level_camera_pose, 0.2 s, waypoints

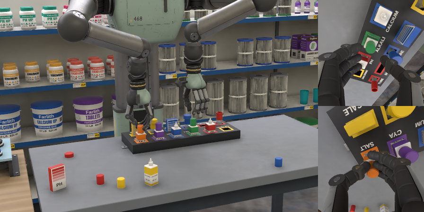R -88 511 1677, 1 100 1, 100 -1 1, 3, tips 0 -10 142, 23 3 142, 0 11 145, -23 17 146. L 127 469 1745, 0 100 -1, -61 1 79, 36, tips 0 27 145, 23 -26 146, 0 -26 147, -23 -25 146. Base. Camera 608, -1 25 97, 100 3 0
R478628669501600501600499501003t500500500i500500500m500500500r500500500 L532617686500600499439501579036t500500500i500500500m500500500r500500500 B500500500

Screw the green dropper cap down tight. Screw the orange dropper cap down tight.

R478628667501600499593499462000t500514494i500498500m500491496r500476490 Lr500501500
